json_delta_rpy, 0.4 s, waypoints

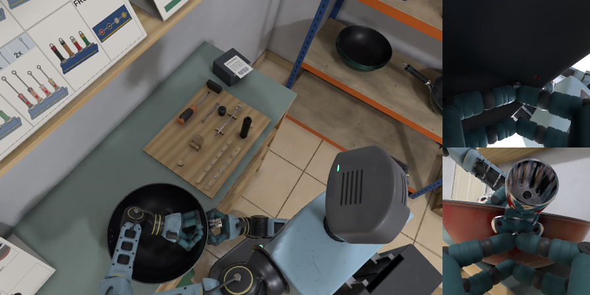R 286 181 51, 47 83 32, 83 -53 15, 0, tips 19 -8 109, 19 7 109, -19 4 110, -19 -7 117. L 264 185 82, -62 -73 -28, 35 -58 73, 0, tips 19 7 109, 19 -8 109, -19 -6 107, -19 6 108. Base. Camera 105 348 1090, 32 -34 -88, -60 -80 9

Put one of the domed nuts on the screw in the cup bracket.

{"right": {"position": {"x": 0.5, "y": 1.1, "z": 0.6}, "rotation": {"roll": -0.1, "pitch": 0.1, "yaw": 0.0}, "thumb": {"thumb_x": 0.0, "thumb_y": 2.3, "thumb_z": -1.1}, "index": {"index_x": 0.0, "index_y": -5.3, "index_z": -3.8}, "middle": {"middle_x": 0.0, "middle_y": -1.7, "middle_z": -0.9}, "ring": {"ring_x": 0.0, "ring_y": 2.3, "ring_z": -1.2}}, "left": {"position": {"x": 1.4, "y": 7.8, "z": -19.9}, "rotation": {"roll": -24.2, "pitch": -51.6, "yaw": -13.0}, "thumb": {"thumb_x": 0.0, "thumb_y": -1.5, "thumb_z": -0.8}, "index": {"index_x": 0.0, "index_y": 2.4, "index_z": -1.3}, "middle": {"middle_x": 0.0, "middle_y": 2.4, "middle_z": -1.5}, "ring": {"ring_x": 0.0, "ring_y": -2.5, "ring_z": -1.5}}, "base": {"forward": -0.2, "left": 0.7, "turn_left": 0.0}}
